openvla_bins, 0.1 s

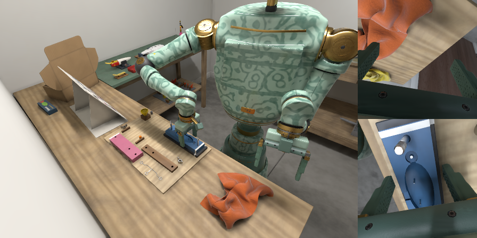R 45 91 892, 8 78 62, -70 49 -52, 74. L 312 160 623, -14 95 29, 87 25 -42, 110. Base. Camera 677, -7 -78 -62

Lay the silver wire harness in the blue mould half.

123 127 123 129 136 135 171 128 128 128 128 128 128 255 128 128 128
